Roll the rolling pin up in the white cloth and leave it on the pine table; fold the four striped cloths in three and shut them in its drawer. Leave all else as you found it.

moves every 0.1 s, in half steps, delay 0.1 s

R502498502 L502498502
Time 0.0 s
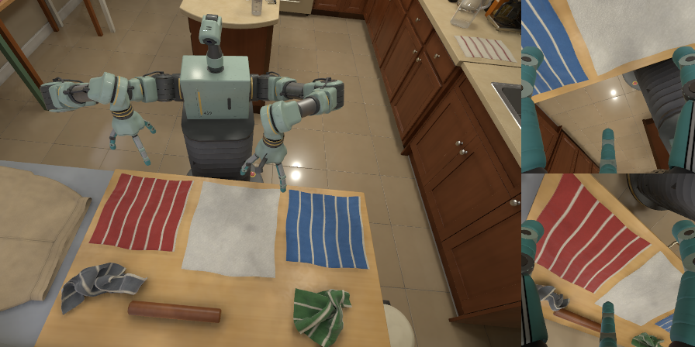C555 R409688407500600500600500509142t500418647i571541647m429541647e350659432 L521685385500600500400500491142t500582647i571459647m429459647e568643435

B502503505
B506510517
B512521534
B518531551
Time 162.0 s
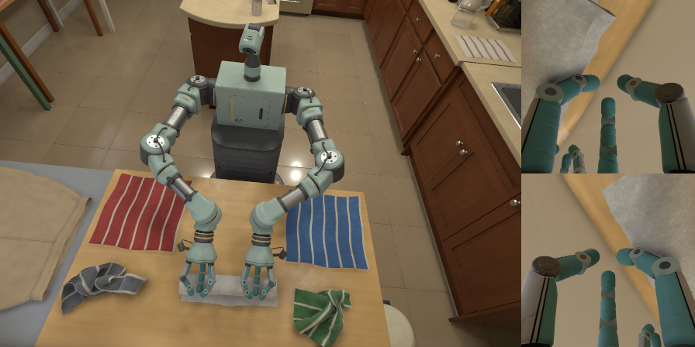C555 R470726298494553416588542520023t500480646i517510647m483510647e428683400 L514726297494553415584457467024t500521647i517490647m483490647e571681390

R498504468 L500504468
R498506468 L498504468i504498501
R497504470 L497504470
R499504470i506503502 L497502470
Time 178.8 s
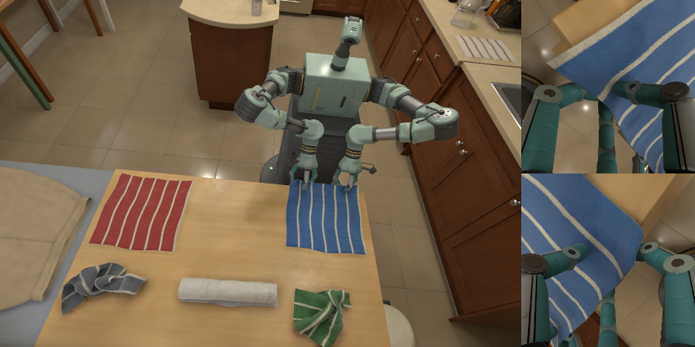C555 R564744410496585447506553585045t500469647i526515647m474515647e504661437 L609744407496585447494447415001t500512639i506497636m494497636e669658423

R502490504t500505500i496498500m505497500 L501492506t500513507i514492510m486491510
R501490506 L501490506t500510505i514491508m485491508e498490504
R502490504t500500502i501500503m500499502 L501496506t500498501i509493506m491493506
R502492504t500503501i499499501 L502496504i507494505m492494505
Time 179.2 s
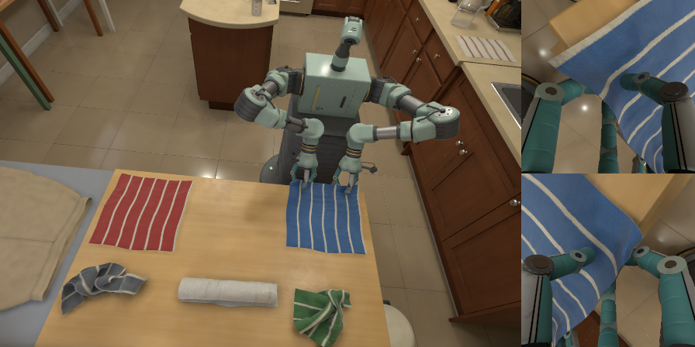C555 R564743410496585447506553585032t500475646i520512646m480512646e504660437 L609742407496585447494447416025t500525646i516491644m483491644e669656424

R500492502t500504500i497498500m504498500 Lt500518503i502498503m498498503
R500492504t500505500i496498500 L502496504t500538500i499500501m501501501
R500492504t500504498i495497498m505497498 L502496504t500526499i496502500m504503500
R502492504t500512495i485491492m515491492 Lt500503498i496502500m505503500
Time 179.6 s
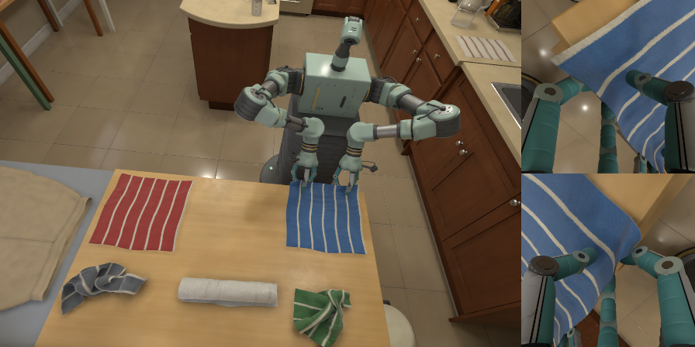C555 R564742411496585447506553585024t500479646i517510646m483510647e504659437 L609742407496585447494447415043t500547648i518490647m482489647e669655424

R501494506t500514494i482489490m518489490 L502496504t500490499i495503500m505503500
R501496506t500499502i502501502m498501502 L501496506t500488500m504502500
R501498506t500495504i505503506m495502506 L501498506t500488500i495503500m505503500
Rt500493503i505502505m491504504 Lt500488500
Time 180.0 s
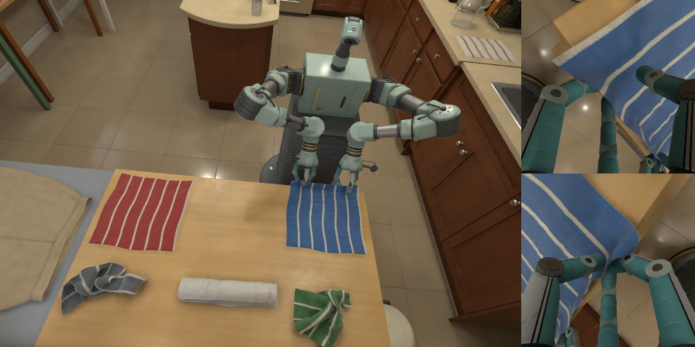C555 R564741411496585447506553585006t500486644i508505643m491505643e504659437 L609741408496585447494447415030t500540647i513492647m487493647e669655425

R502500504i500500502m495503502 L500500504t500495500i495503500m505503500
R501500506i496498500 L499500506t500494500i495503500m506503500
Ri496498500 Lt500495500i495503500
Ri496498500 Lt500494500i495503499m506503499
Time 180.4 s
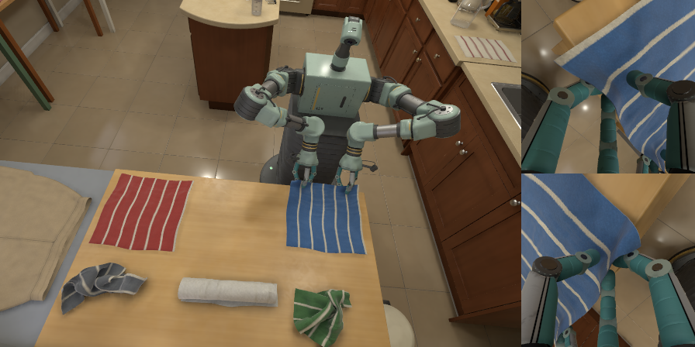C555 R564742412496585447506553585016t500481646i510506646m485509646e504659437 L609742408496585447494447415016t500530647i508495647m492496648e668655424

Ri496498500 Lt500494500i494503499m506504499
R500498502i496498500 L502498502t500494500i493503499m507503499
Ri496497500 Lt500494500i493503499
Ri496497500 Lt500494500m506502498
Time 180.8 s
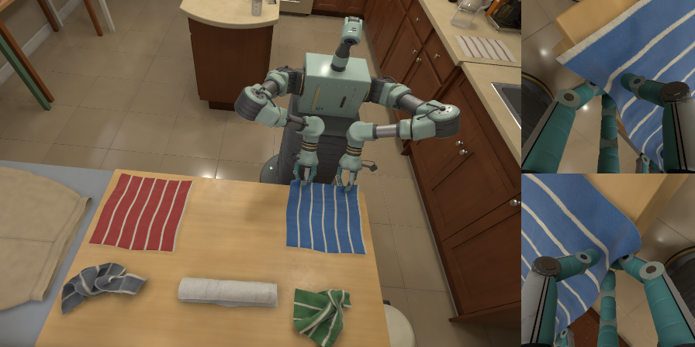C555 R564742412496585447506553585013t500481646i506503647m485509647e504659437 L609742409496585447494447415008t500523647i506498649m494498649e668655424

Ri495497500 Lt500494500
Rt500505498i493496495m507495496 Lt500494500
Rt500515493i482490486m519489489 Lt500494500
Rt500504501i499500501m503498501 Lt500494500
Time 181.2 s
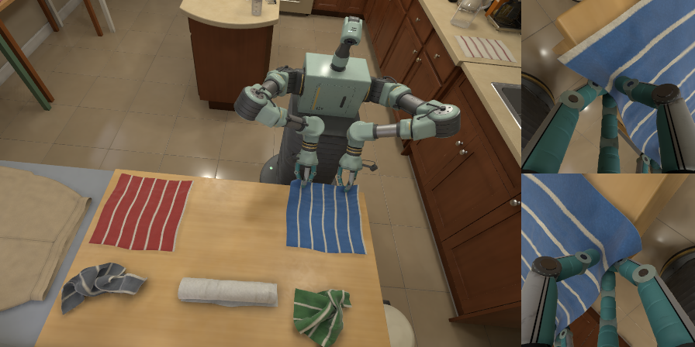C555 R564742412496585447506553585008t500481646i501500646m486508646e504659437 L609742409496585447494447415003t500516647i506499649m494499649e668655424

Rt500497502i504502503 Lt500494499
Rm501499502 Lt500493499
Rm505497500 Lt500490495i484508490m517508490
Ri501501500 Lt500481489i473515479m528514479
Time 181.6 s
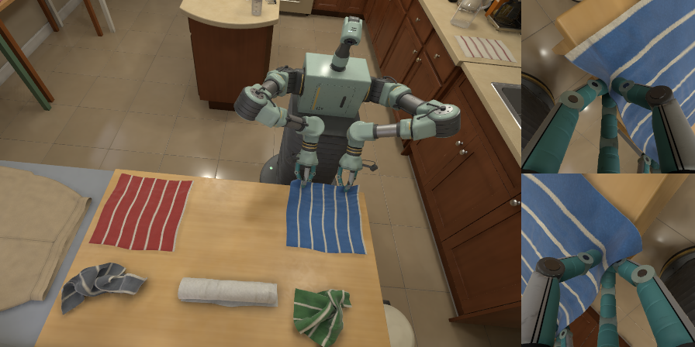C555 R564742412496585447506553585006t500482647i502500647m488507647e504659437 L609741408496585447494447415001t500513648i506498650m494498650e669655424

Rm506497500 Lt500473482i464521466m536520466
Rm506496499 L500500502
R500492500m507496499 L500494500502500500500
R500482498504500500500m508495498 L498484498504500500500
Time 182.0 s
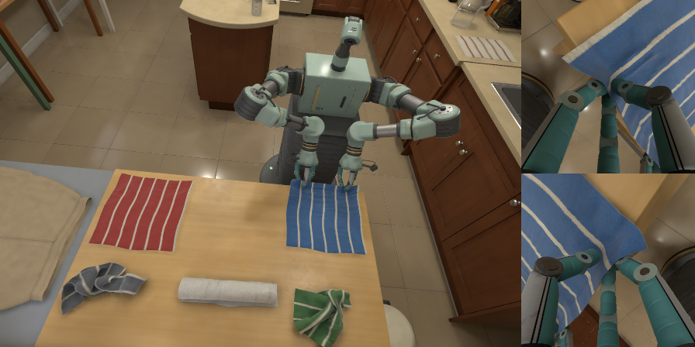C555 R564742412496585447506553585006t500481647i505500647m492505648e504659437 L609742409496585447494447415000t500512647i505497649m495498649e669655424

R499468492508500499500t500506497i491497495m509494494e488476517 L499468490510500499500
R500454486514500500500t500516492i478491485m521488484e483470522 L498454484514500500500
R498446478520500498500t500505500i494501499m506497498 L498446478520500498500
R499446472524500499500t500501500i494501498m506498497 L499446472524500499500
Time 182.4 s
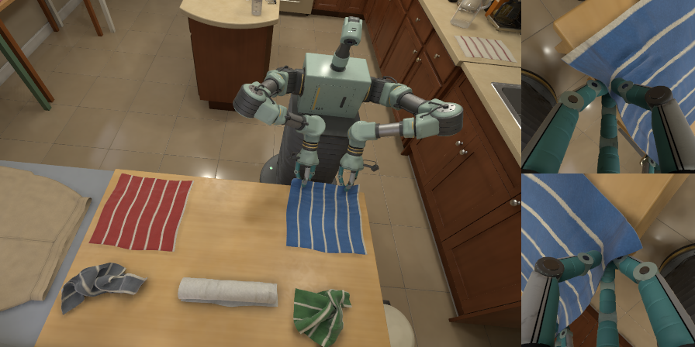C555 R563737410496587451506549587001t500485645i505498647m495502647e502655440 L609737407497587452494452413000t500512647i505497649m495498649e672652427

R498450462528500497500t500510495i482494488m519490487 L498450464528500499500
R497456455532500498500t500521488i470486475m531483474 L497456455532500498500
R496460447537500496500t500524485i466484470m534481469 L496460447536500498500
R497464441539500496500 L495464441538500498500
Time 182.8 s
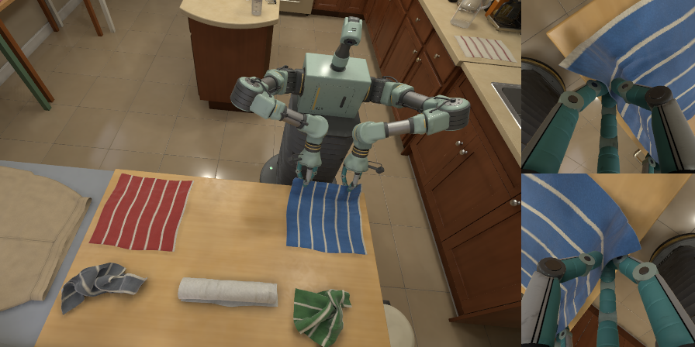C555 R563730405497594466507534594000t500486646i504498647m495502648e501653442 L608731401498594466493466406000t500512647i505497649m495498649e675650429

R497472437541500495500t500523486 L493470437538500498500
R495480437541500497500 L493480437538502498500
R495490435539500496500 L495490437538502498500
R495500435539500496500 L495500435539502496500
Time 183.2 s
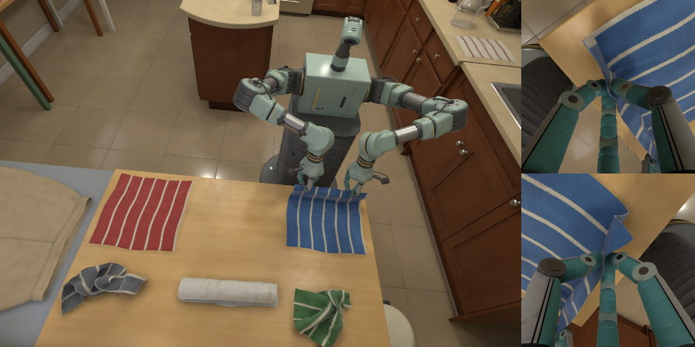C555 R562726395498599487508513599000t500486645i504498647m496502647e506654439 L608727392499599486493486401000t500512647i505497649m495498649e670652426

R495508435537500496500 L495508435539500496500
R495514435537500496500 L495514435539500496500
R495520439535500496500 L495520439536500498500
R496524445532500498500 L496524445532500500500
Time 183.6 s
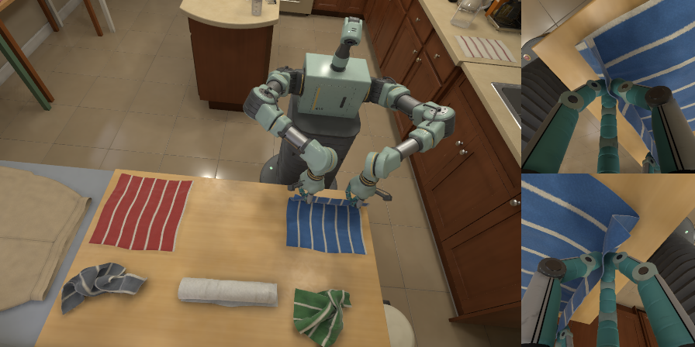C555 R562728385500600508508492599000t500486645i504498647m496502647e517659432 L607728382501600508493508401000t500512647i505497649m495498649e658658421

R497532453527500497500 L495532453526500499500
R498540462520498498500 L496538461520500498500
R497544470514500498500 L497542470514500498500
R496542477510500499500 L498540480510500499500
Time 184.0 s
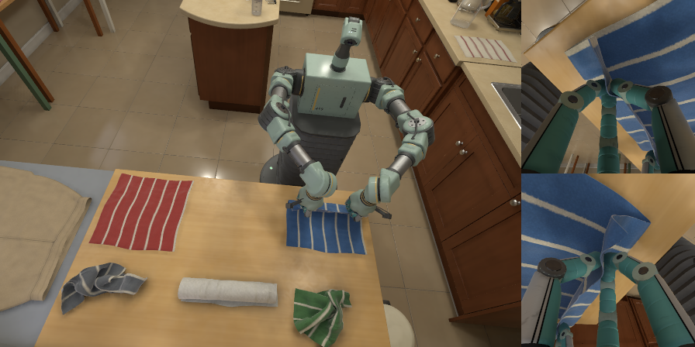C555 R561732378502598522508478597000t500486645i504498647m496502647e527666428 L606733375501598522493522403000t500512647i505497649m495498649e648665419

R497530488506500499500 L499532488
R500518496504500500500
hold
L502500504500500500500
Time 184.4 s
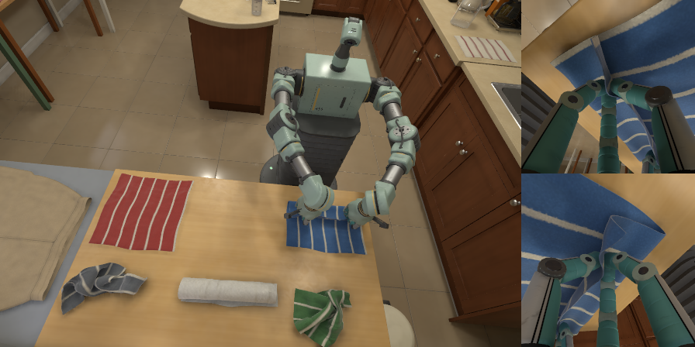C555 R561738375502596527507473596000t500486645i504498647m496502647e534673425 L606739372502596527493527404000t500512647i505497649m495498649e640673417

hold
hold
hold
hold
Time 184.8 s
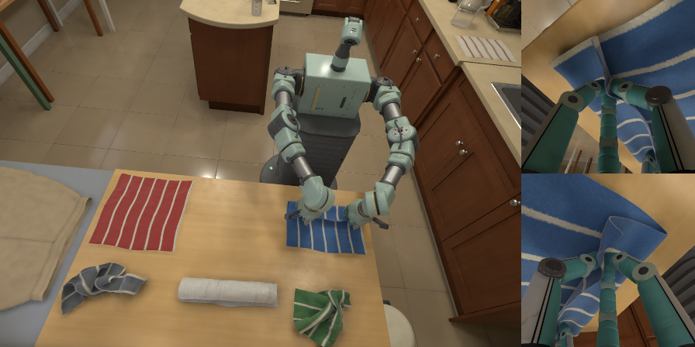C555 R561739375502596527507473596000t500486645i504498647m496502647e535673425 L606739372502596527493527404000t500512647i505497649m495498649e640673417

hold
R499498508 L501498508
L503498508
hold
hold
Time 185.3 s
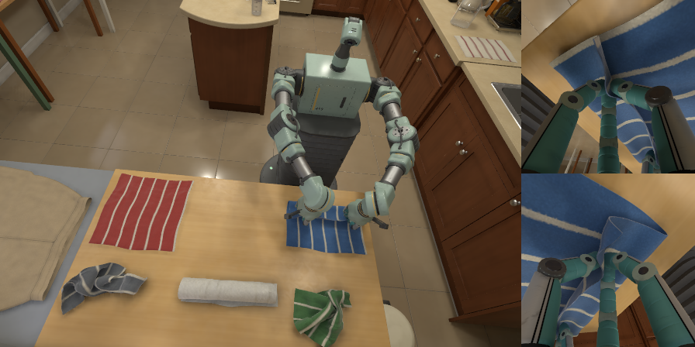C555 R561739375502596527508473596000t500486645i504498647m496502647e534673425 L606739372502596527493527404000t500512647i505497649m495498649e640673417

hold
Ri467485471m533482470 Li465520467m535519467
Rt500516490i476490480m524487479 Lt500481488i474515478m526514478
Rt500502497i497502494m503499493 Lt500498495i497502493m503501493
Rt500491501i515512500m485509499 Lt500511499i517491499m484490499
Rt500488502i518514501m482511500 Lt500514501i518490499m483489499
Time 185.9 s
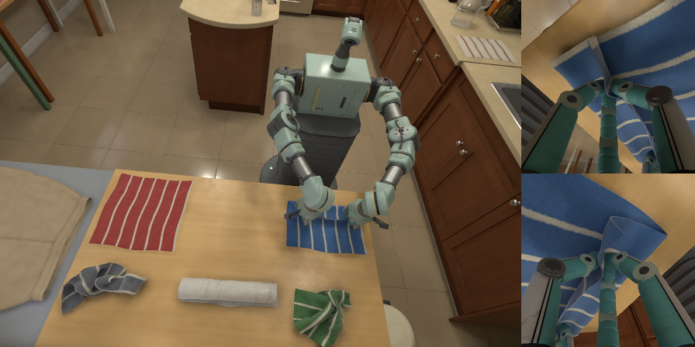C555 R561739375502596527507473596001t500486644i505499645m495503646e534673425 L606739372502596527493527404001t500512645i505496647m494497647e641673417

Rt500488502i519515502m483510501 Lt500514503i517490500m483489500
Rt500495501i509507501m491505501 Lt500506501i508495499m492495499
Lt500501500i502499500m498498500
Rt500501500i499500500
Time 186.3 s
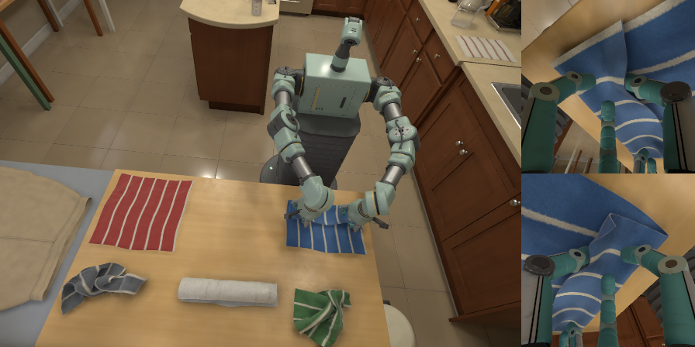C555 R561739375502596527508473596035t500474646i523513646m478513646e534673425 L606739372502596527493527404035t500526647i522487647m478487646e641673417

Ri499499500m501500500
Lm500501500
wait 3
R499498506494500501500 L501500506494502499500
R499500506486500502500 L502500504486500500500
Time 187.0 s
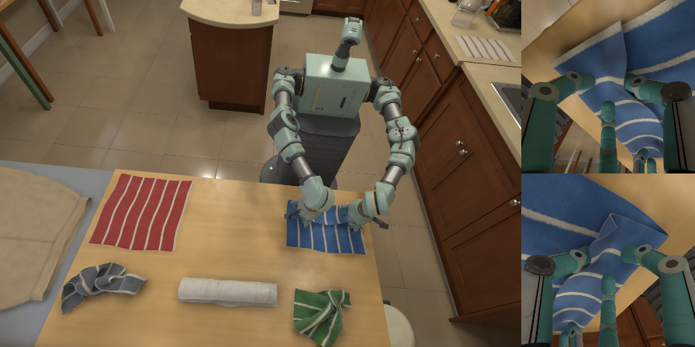C555 R561739375502596527507473596034t500475647i522512646m479513646e534673425 L606739372502596527493527404034t500525647i522488647m478488647e641673417

R498500504473500503500 L502500502476500501500
R500502502466500502500 L502500500466500502500
R500502498460500501500 L500502498459500503500
R501500494455500503500 L498500496455500505500
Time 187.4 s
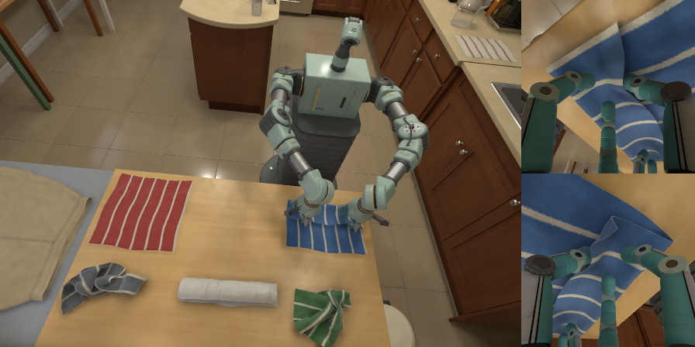C555 R561740375500599515508485599034t500475646i522512646m479513646e527669427 L606740371502599515493515401034t500525647i522488647m478488647e647669418

R501498490455500503500 L497500492455500505500
R501498488455500503500 L497498490457500505500
R500498482458500501500 L498498484459500505500
R499498476460500501500 L496496477459500505500e527486507
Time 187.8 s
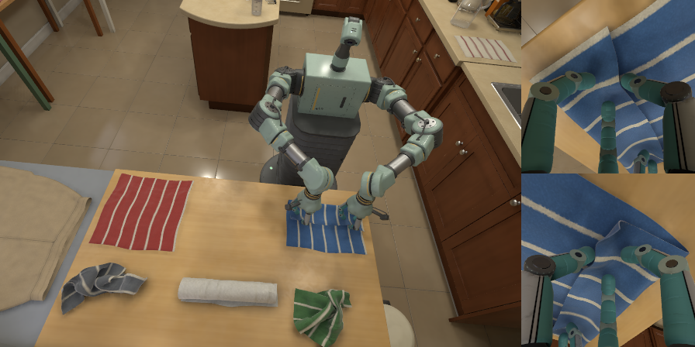C555 R561740372498600491508509599034t500475646i522512646m479513646e517666430 L606740369500600491493491401034t500525647i522488647m478488647e658665419

R497496472462500502500 L497496472461500504500
R499496472461500504500t500495500i504503500m495502500 L497494472461500504500t500504500i503498500m497498500
R498494478463500504500t500487500i511507500m488506500 L498494478463500504500t500512500i511494500m490493500
R500490486463500504500t500483500i515509500m485509500 L500490486463500504500t500517500i515491500m485491500
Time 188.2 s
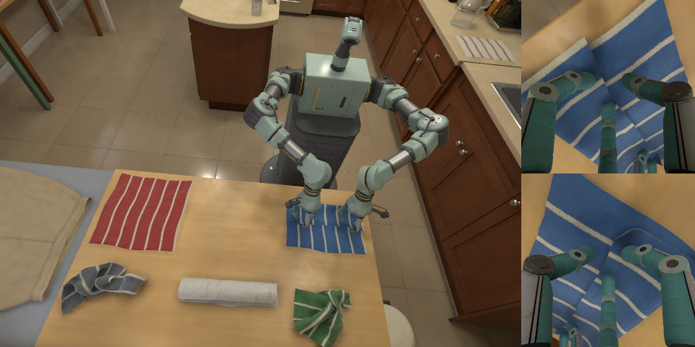C555 R560740367497595470507530595038t500472647i523513646m477514646e512665432 L606740364498595470493470405038t500527647i523487647m477487647e662662420

R501476494468498502500m488507500e487482511 L498476496466500502500
R502464502470498501500t500499500i502501500m498501500 L500464502470500503500t500501500i501499500m498499500
R501458506474498501500t500495500i505503500m494503500 L499460506473500503500t500504500i504497500m496498500
R501462510480500502500t500487500i512507500m488507500 L501464510480500502500t500512500i511494500m490494500
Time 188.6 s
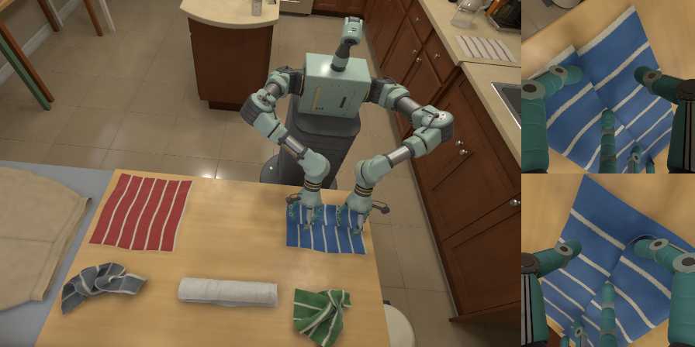C555 R560735365497588452506548587065t500459647i535520646m465520646e509661434 L605735362496588452494452413063t500540647i534480647m465480647e665658422

R502472522t500485500i514508500m487508500 L502472522t500516500i514492500m486492500
R502482534494500501500 L504482535
R503488543 L505488541i506497499
R503492541t500498500m498501500 L503492541
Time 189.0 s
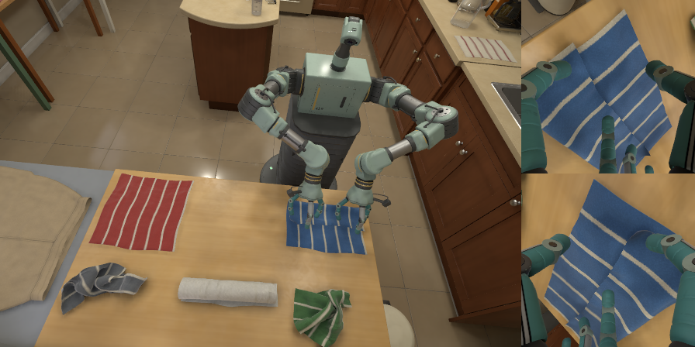C555 R561732369496585447506553585094t500445647i548528646m453528647e507658436 L606732366496585447494447415094t500555647i547473647m452473647e667655424

R503494530t500499500 L503494530
hold
hold
hold
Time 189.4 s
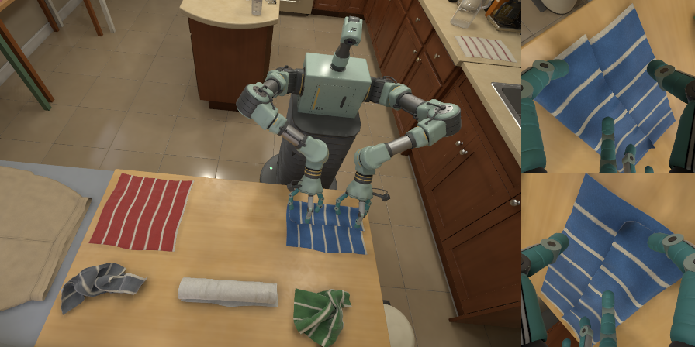C555 R561732372496585447506553585096t500444647i549528646m452528647e506657437 L606732369496585447494447415095t500556647i549472647m452472647e668654425

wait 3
R500498500 L498496500
hold
hold
L500498500
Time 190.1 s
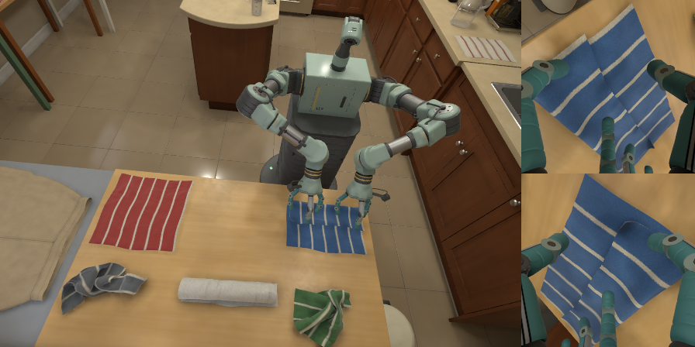C555 R561732372496585447506553585096t500444647i549528646m452528647e506657437 L606732369496585447494447415095t500556647i549472647m452472647e668654425

R502496502
R502496502
hold
R500502502 L502502504
R500512504 L501512506
R501522506 L501522506
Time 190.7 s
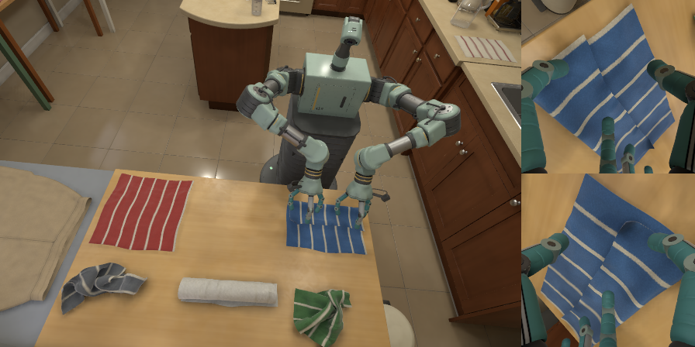C555 R561732372496585447506553585096t500444647i549528646m452528647e506657437 L606732369496585447494447415095t500556647i549472647m452472647e668654425

R501526506 L500526504
R502526504 L500526504
R500524502 L500524504
R500520502 L502520504
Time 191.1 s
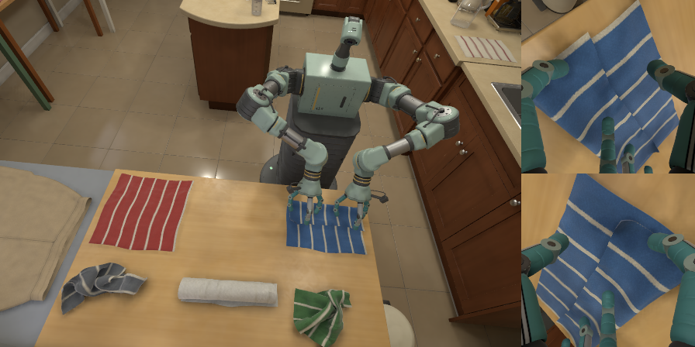C555 R561736372496585447506553585096t500444647i549528646m452528647e506659436 L606735369496585447494447415095t500556647i549472647m452472647e668656424

R500514502 L502514502
R502506504 L502508504
R501502508 L501504506
R501502512 L501502510
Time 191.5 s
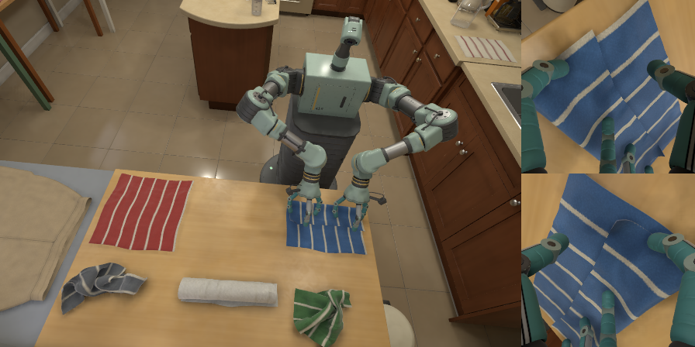C555 R561738373496585447506553585096t500444647i549528646m452528647e506661435 L606738369496585447494447415095t500556647i549473646m452472647e668658423

R500502516 L502502514i500499500
R502500520 L502500520
R501500524m500502500 L503500527i500497501m500498500
R503500530i500503501 L503500530
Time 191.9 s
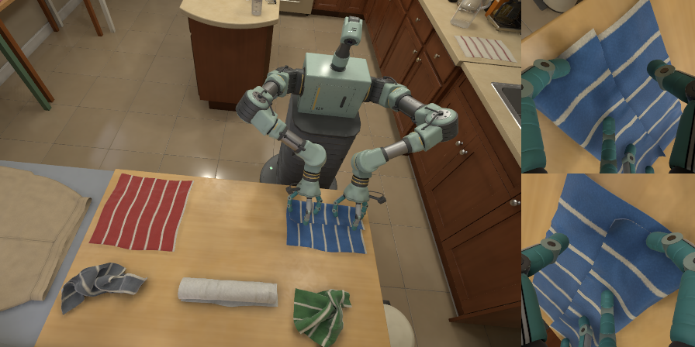C555 R561739375496585447506553585095t500444647i549526646m452526647e506661436 L606739371496585447494447415094t500556647i548474646m452474647e668658423

R502500534m500503500 L504500535
R502500534i500504501e500492504 L504500535i500496500m500497500e502492504
R502500532i500504500m499503500 L502500532i500495500
R501500524i500505500m499503500 L501500524m499497500
